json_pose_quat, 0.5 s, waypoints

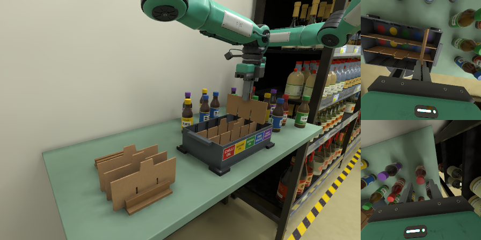R 696 -559 192, 1 0 -100, 0 -100 0, 44. L 460 -203 183, 0 0 -100, 8 -100 0, 2. Base. Camera 7 407 353, 77 -53 -35, -56 -83 2
{"right": {"position": [0.696, -0.559, 0.192], "rotation": [0.001, -1.000, 0.000, -0.003], "gripper": 0.044}, "left": {"position": [0.460, -0.203, 0.183], "rotation": [0.001, -0.999, -0.038, -0.002], "gripper": 0.002}, "base": [0.000, 0.000, 0.000]}

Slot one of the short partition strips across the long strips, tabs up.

{"left": {"position": [0.460, -0.202, 0.143], "rotation": [-0.002, -0.999, -0.038, 0.001], "gripper": 0.000}}
